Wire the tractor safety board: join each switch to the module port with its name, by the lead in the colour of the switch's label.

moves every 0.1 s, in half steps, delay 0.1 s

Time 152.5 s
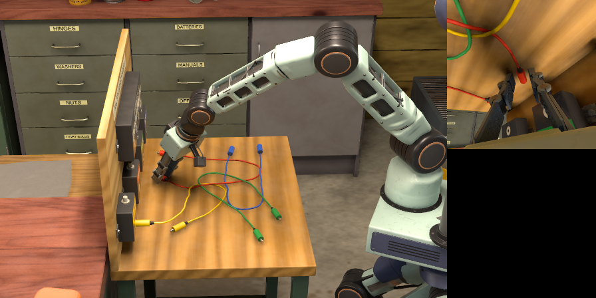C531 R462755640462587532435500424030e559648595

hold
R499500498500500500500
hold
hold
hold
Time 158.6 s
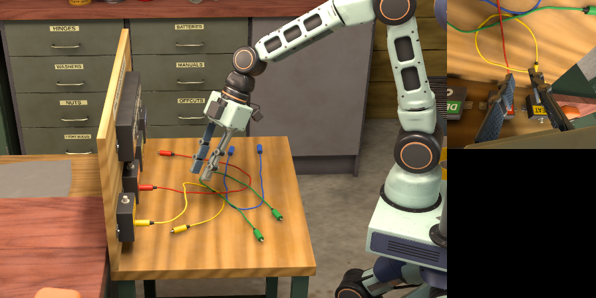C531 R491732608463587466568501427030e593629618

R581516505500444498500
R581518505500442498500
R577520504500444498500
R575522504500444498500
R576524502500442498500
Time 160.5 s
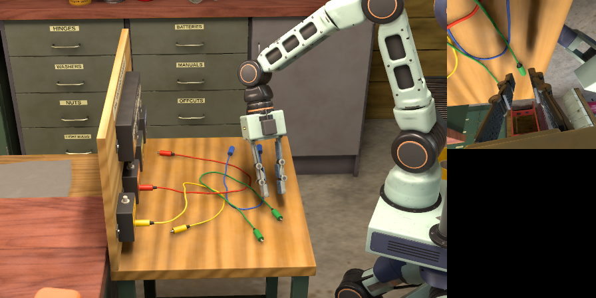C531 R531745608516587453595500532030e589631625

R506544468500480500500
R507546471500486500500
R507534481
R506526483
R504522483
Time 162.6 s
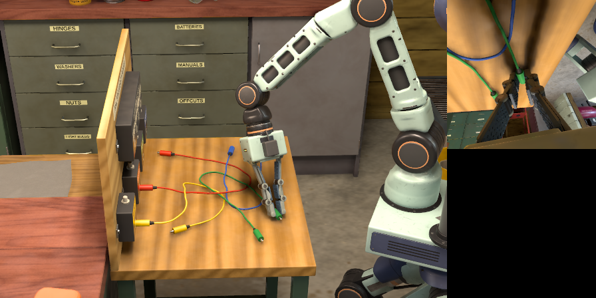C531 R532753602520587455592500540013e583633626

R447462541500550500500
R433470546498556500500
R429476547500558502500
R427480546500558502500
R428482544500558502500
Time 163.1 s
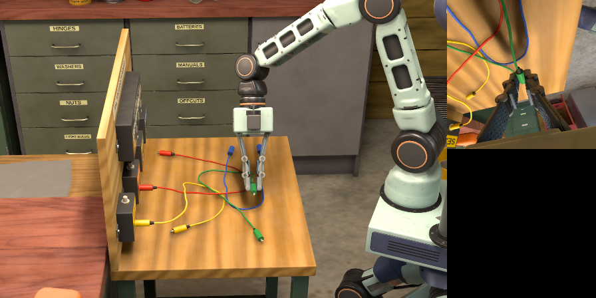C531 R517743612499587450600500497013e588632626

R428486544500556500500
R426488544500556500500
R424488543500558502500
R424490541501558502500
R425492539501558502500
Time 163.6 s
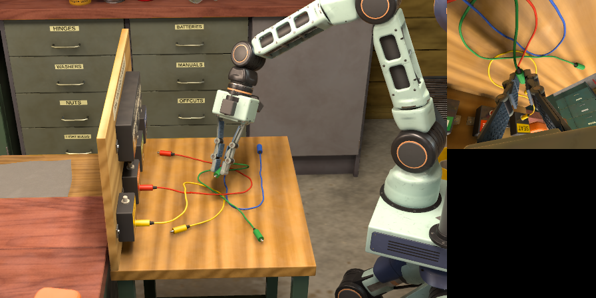C531 R497739624474587458584499446013e586633628

R423494537500558502500
R423496537500558500500
R424496535500558500500
R425500531500558502500e465512473
R427504528501558502500
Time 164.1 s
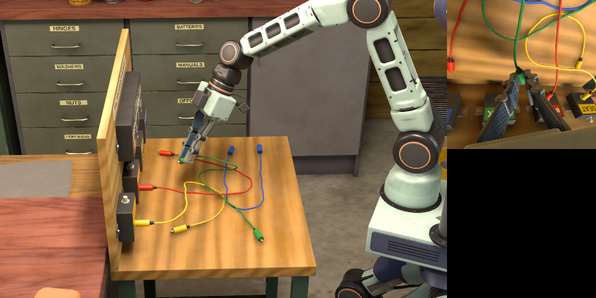C531 R476738635456587478544499410013e581635626

R438508518502552500500
R453508509502540500500
R474504504500524502500
R492502500
hold
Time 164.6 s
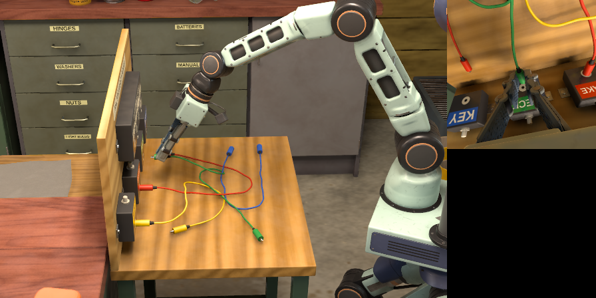C531 R462739640450587498505500400013e572638618

hold
hold
hold
R491502504
R482502506500502500500
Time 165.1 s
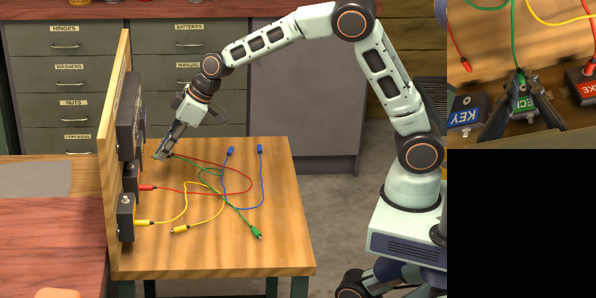C531 R462739640450586498505500400013e572638618

R481504504
R484500500
R485500501
R485500501
R486500499
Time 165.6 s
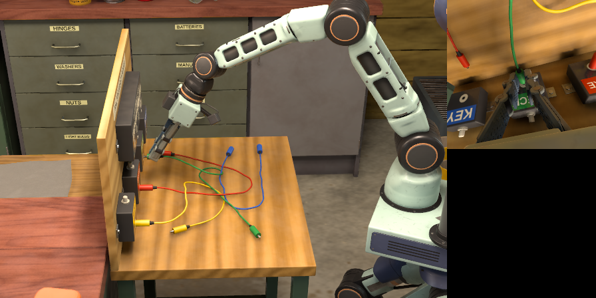C531 R457739640450587498504500400013e568640618

R484500498
R482498498501500502500
R482498498
R486498499
hold
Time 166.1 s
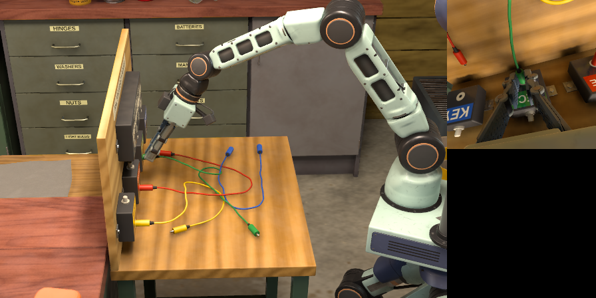C531 R455740640451587499503500400013e566642617

hold
R496498499
R502498499500498502500
hold
R502498499
hold
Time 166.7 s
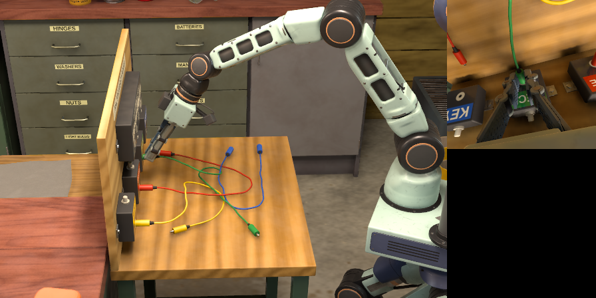C531 R455740640450587498504500400013e566642618

R502498499500500500500
hold
hold
R502498499500500500516
hold
hold
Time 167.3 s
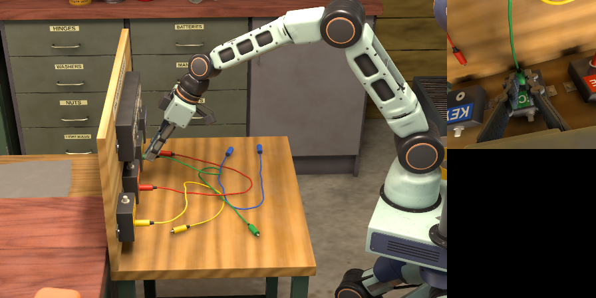C531 R455740640450587499504501400016e566642618

R500500502
hold
hold
R502496500
R517474498500498500500
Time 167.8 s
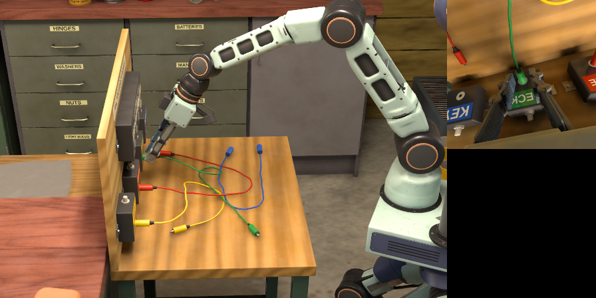C531 R455739640450587499504501400030e566642618

R537452491500496500500
R560456463500486500500
R574478432500476500500
R576498416500472500500
R573510411500470498500
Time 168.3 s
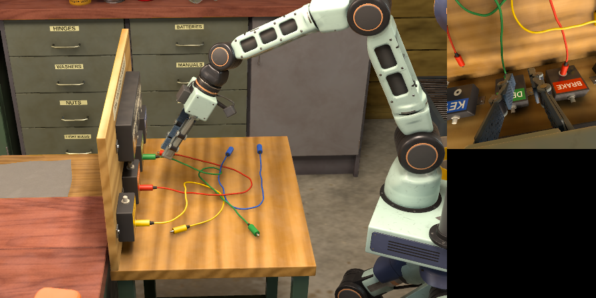C531 R469731630450586492516501401030e579634616

R570522406500470498500
R566528405499472498500
R562534406499472498500
R557538409500470500500
R539540425500474500500
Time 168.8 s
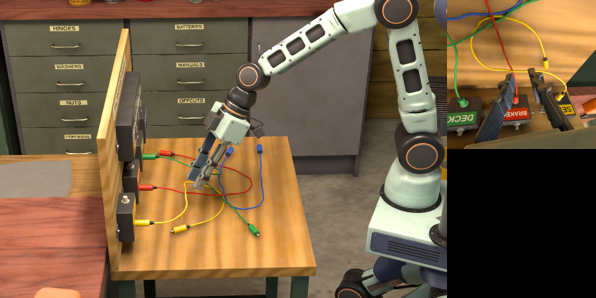C531 R487738605454586480542501409030e592629614

R524540442499480498500
R510528467499490498500
hold
hold
hold
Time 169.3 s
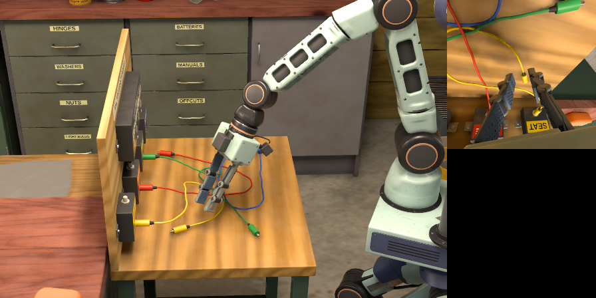C531 R492745594457587474552501415030e591630613

R500500500
hold
R492514492500504500500
R476536480500514500500
R460548470500516500500
R450538467
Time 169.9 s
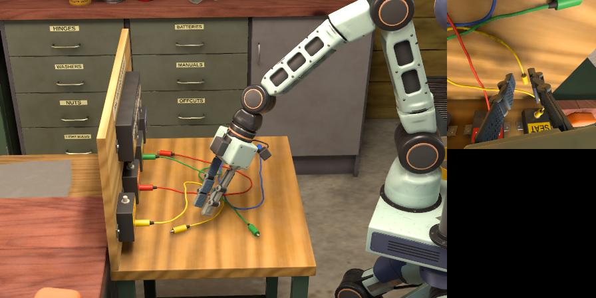C531 R489748593456587476548500412030e587631612

R454524477
R465512483
R475508486
R480512489
R487512495
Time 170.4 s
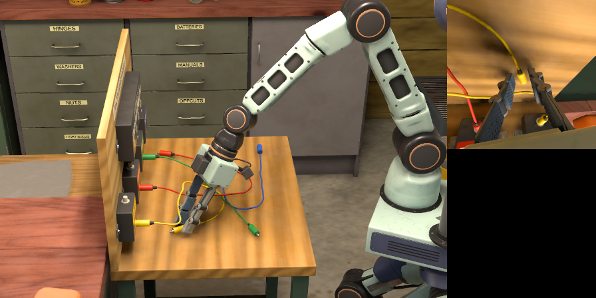C531 R479755586455587478545500411030e576636609

hold
hold
hold
R500506500500500500470
R500504500
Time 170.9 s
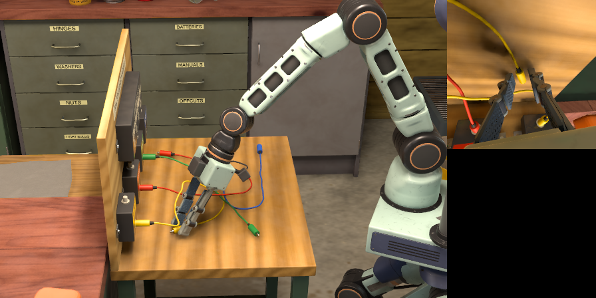C531 R477755586455587477545500411030e574637609

hold
hold
hold
hold
hold
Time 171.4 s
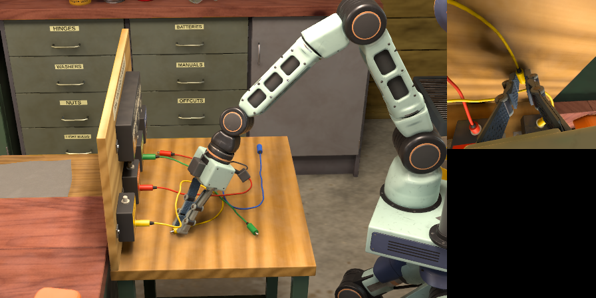C531 R477756586455587477545500411014e574637609

R528490511
R556476522
R571454532500502500500
R568444543500506500500
R542430555500512498500
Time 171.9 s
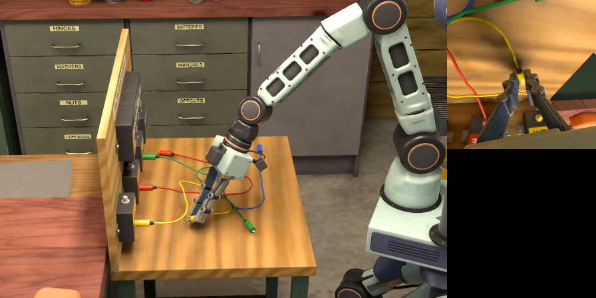C531 R487750590455586478544500410013e585632611

R511416566500518498500
R485414569500518498500
R471416567500518498500
R463416569500520500500
R457420566500520500500
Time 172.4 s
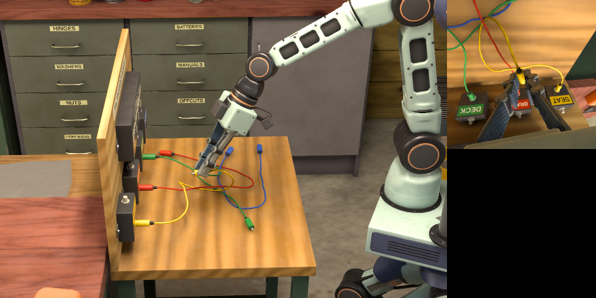C531 R488727608453587485529500404013e600627612

R450422564500520500500
R444428563502520500500
R436434559501520502500
R429442555500520502500
R430466541500516502500e439518498
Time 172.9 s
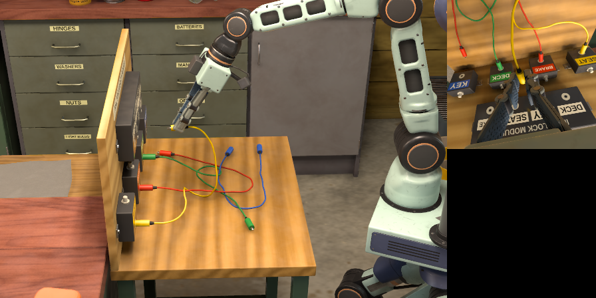C531 R473707625451587495511500401013e594629614

R439488524500510502500
R463498508
R486500505501502502500
hold
hold
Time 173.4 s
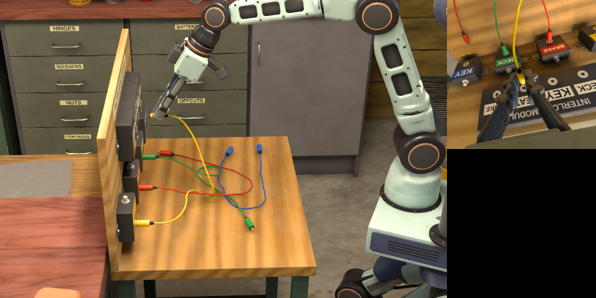C531 R463704630450587498504500400013e583632614

R491500502
R482500506
R478502505
R481502502
R484498500
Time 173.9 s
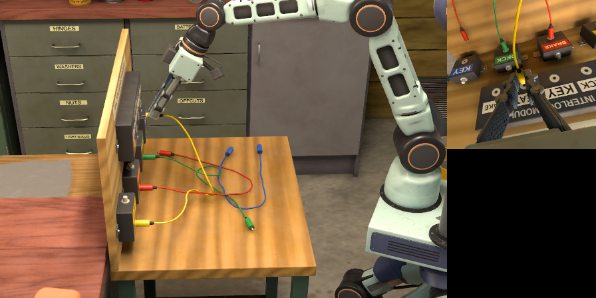C531 R459704631450587498504500400013e580634614

R486500499
R486500499
R486500499
R482498498
R482498498499500504500
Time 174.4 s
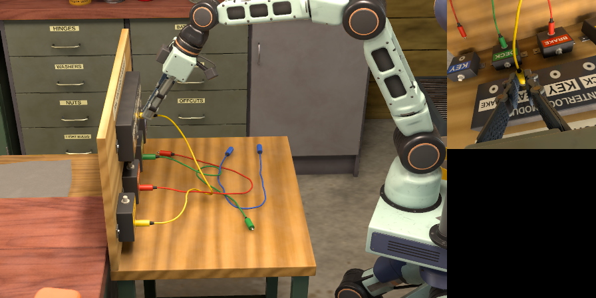C531 R456704631450587498504500400013e577635614

hold
hold
R496498499
R502498499501500502500
hold
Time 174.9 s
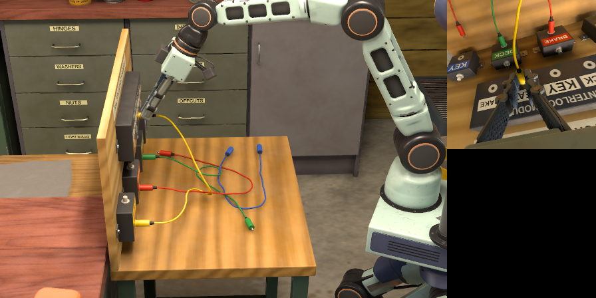C531 R455704631450586498504500400013e576636614

R502498499
hold
hold
R502498499498500500516
hold
hold
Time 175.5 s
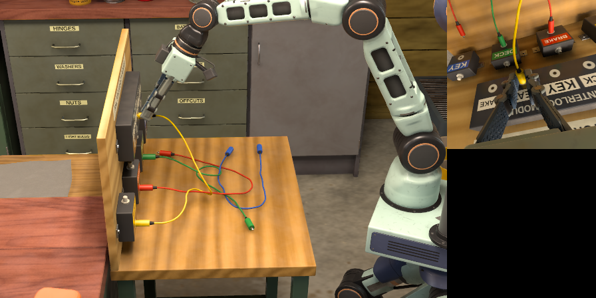C531 R455704631450586498504500400016e576635614

hold
hold
R498500501
R508486500500498500500
R527462500
R552458496500486500500
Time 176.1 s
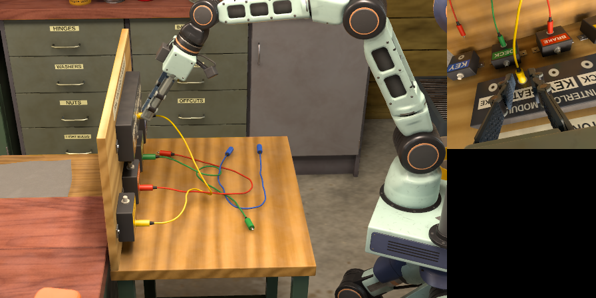C531 R456703631450586498504500400030e577635614

R573478489502464499500
R581504480502450499500
R582520477500446500500
R581534472498444500500
R579540472500444498500
